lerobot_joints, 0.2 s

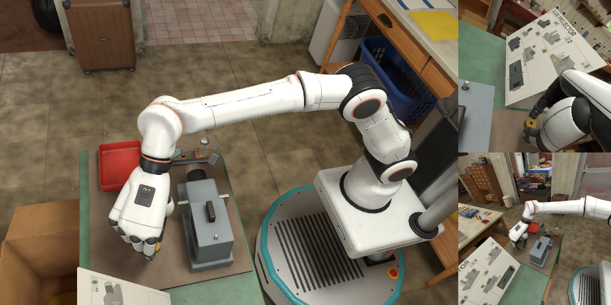R joints 3 33 68 20 76 -98, 752 111 112, 3 7 -100, 49 87 7, 8, tips 21 45 177, 22 86 179, 9 64 89, -14 61 79, -31 60 72. Torso joints 320. Base. Camera 760 455 893, -25 -57 -78, -96 26 11
{"j1.pos": 3.1, "j2.pos": 33.4, "j3.pos": 67.8, "j4.pos": 19.6, "j5.pos": 76.4, "j6.pos": -98.4, "grip.pos": 6, "thumb_x.pos": 21.4, "thumb_y.pos": 45.5, "thumb_z.pos": 176.5, "index_x.pos": 22.3, "index_y.pos": 85.6, "index_z.pos": 178.7, "middle_x.pos": 8.9, "middle_y.pos": 63.9, "middle_z.pos": 88.5, "ring_x.pos": -14.2, "ring_y.pos": 61.2, "ring_z.pos": 79.5, "little_x.pos": -31.4, "little_y.pos": 59.8, "little_z.pos": 72.2, "t1.pos": 320.1, "forward.pos": 0.0, "left.pos": 0.0, "turn_left.pos": 0.0}

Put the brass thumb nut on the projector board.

{"j1.pos": 3.1, "j2.pos": 33.9, "j3.pos": 72.8, "j4.pos": 23.6, "j5.pos": 70.8, "j6.pos": -101.0, "grip.pos": 0, "thumb_x.pos": 24.4, "thumb_y.pos": 57.5, "thumb_z.pos": 173.5, "index_x.pos": 24.1, "index_y.pos": 73.2, "index_z.pos": 175.1, "middle_x.pos": 8.7, "middle_y.pos": 63.9, "middle_z.pos": 88.5, "ring_x.pos": -14.4, "ring_y.pos": 61.2, "ring_z.pos": 79.3, "little_x.pos": -30.6, "little_y.pos": 59.3, "little_z.pos": 72.2, "t1.pos": 320.2, "forward.pos": 0.2, "left.pos": 0.1, "turn_left.pos": 0.0}
